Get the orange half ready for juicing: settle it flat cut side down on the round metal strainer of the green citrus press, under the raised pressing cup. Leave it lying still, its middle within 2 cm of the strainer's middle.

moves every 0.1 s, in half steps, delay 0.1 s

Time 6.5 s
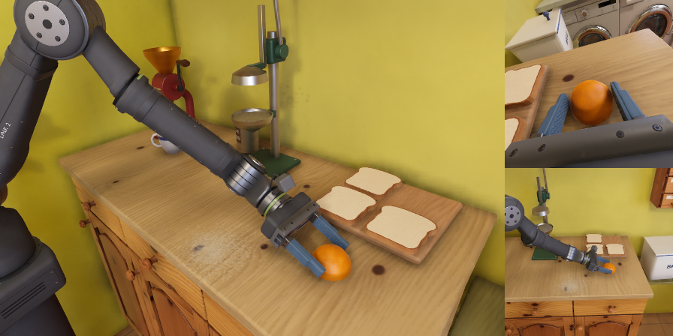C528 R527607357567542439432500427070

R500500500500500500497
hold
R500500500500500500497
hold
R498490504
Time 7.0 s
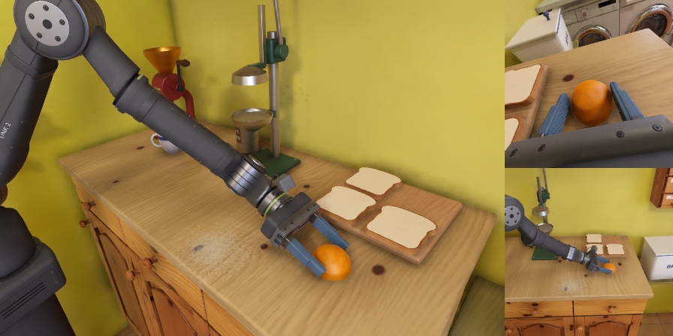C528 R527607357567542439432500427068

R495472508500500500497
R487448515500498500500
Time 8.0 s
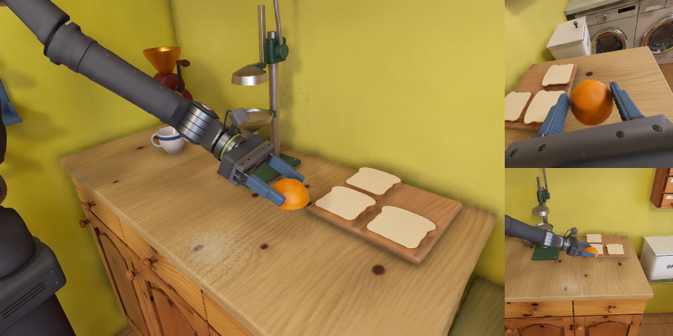C528 R509580376577542453448500415068

R433464571500476500500
R436464576500476500500
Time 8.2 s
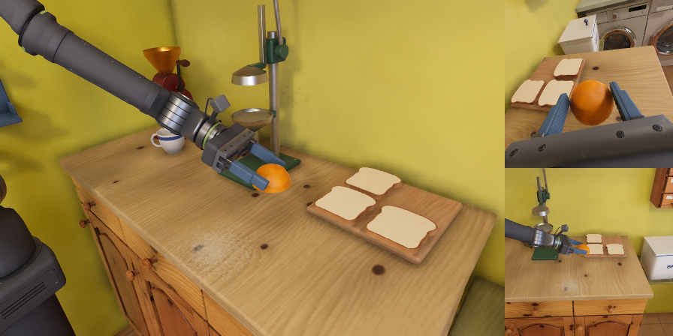C528 R501576384582542460456500410068

R440466578500476500500
R440468582500474500500
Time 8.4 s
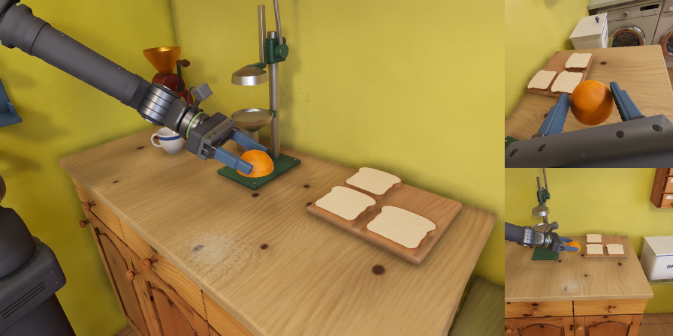C528 R494572392585542468465500406068

R446472586500474500500
R450474589500476500500
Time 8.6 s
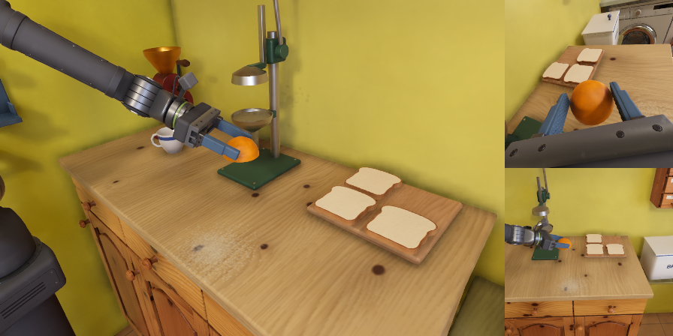C528 R487568401588542476474500403068

R451476595500476500500
R457480597500474500500
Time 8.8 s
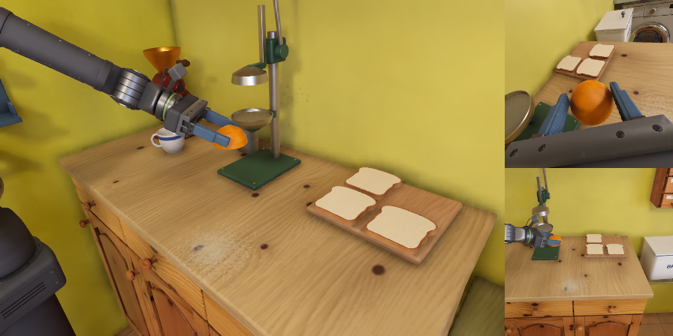C528 R481565411589542484483500401068

R461484603500474500500
R467486602500476500500
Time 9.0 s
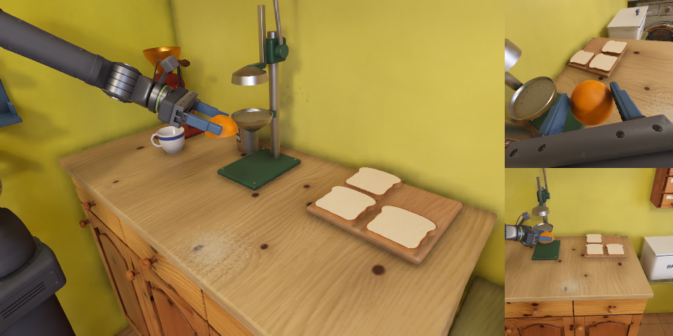C528 R476563421591542493492500400068

R471490598500478500500
R478492581500482500500
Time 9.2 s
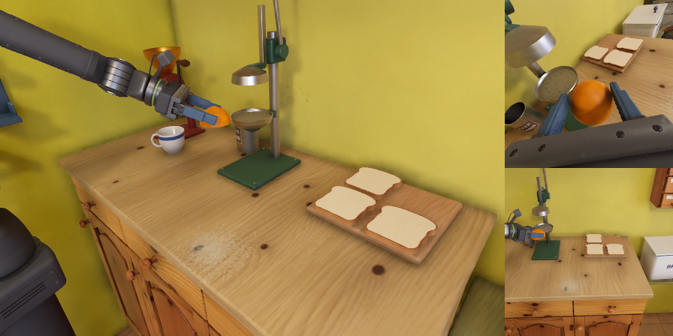C528 R472561432591542501501500400068

R485496563502486500500
R493498538502492502500
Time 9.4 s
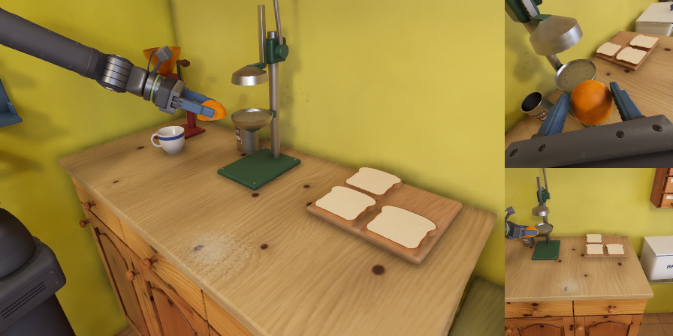C528 R469560442591542507508499400068

R499500516500496500500
hold
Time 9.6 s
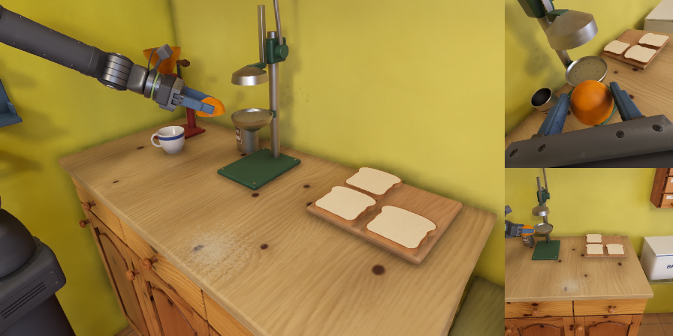C528 R468560446590542510511500401068

hold
hold
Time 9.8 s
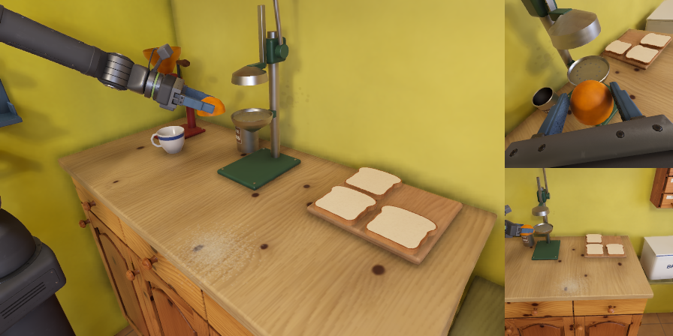C528 R468560447590542511512500401068

R520500501
R542502505
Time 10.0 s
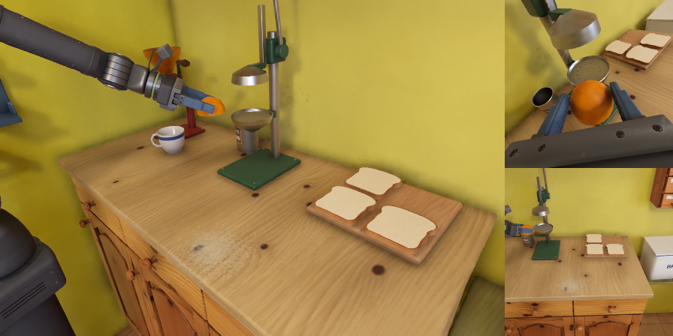C528 R468560447590542511512500401068

R558504508
R562502508
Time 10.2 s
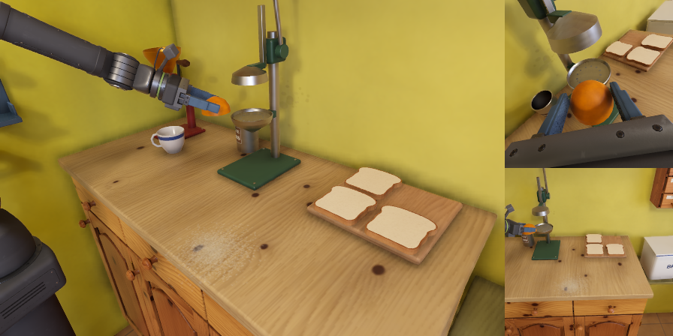C528 R473561447590542511512500401068

R562504508
R554504506
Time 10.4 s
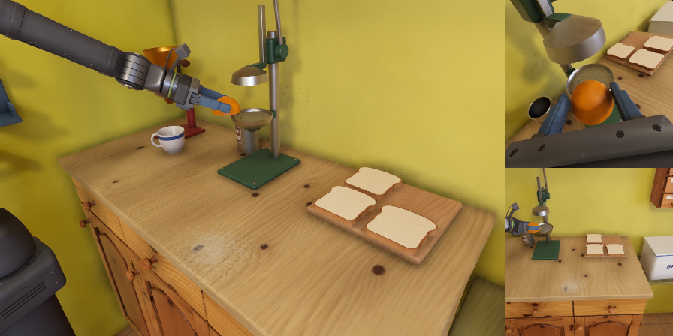C528 R480561448590542511512500401068

R544502505
R536500505
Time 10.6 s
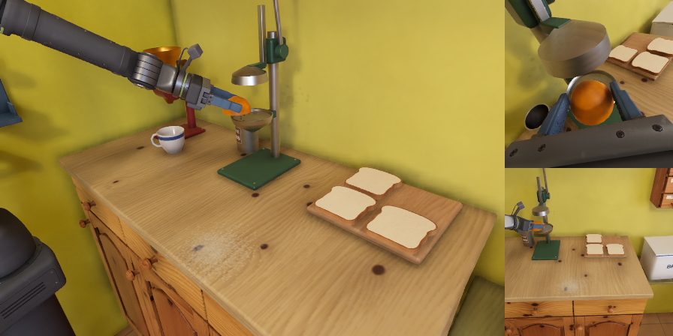C528 R486562449590542511512500401068

R530506504
R524512504
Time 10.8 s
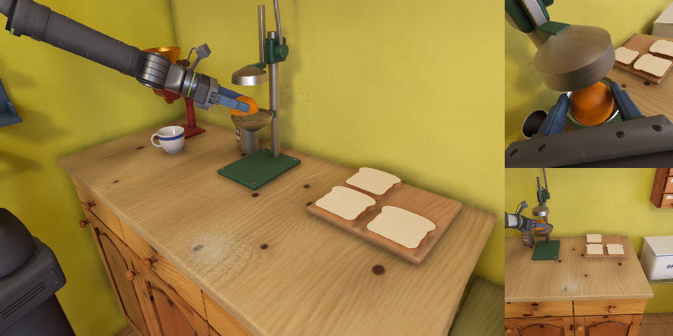C528 R490562450590542511512500401068

R516514503
R506516500
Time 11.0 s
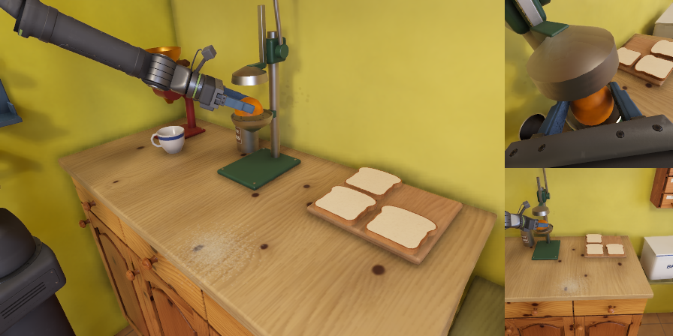C528 R493563450590542511512500401068

R500516500
R500514500
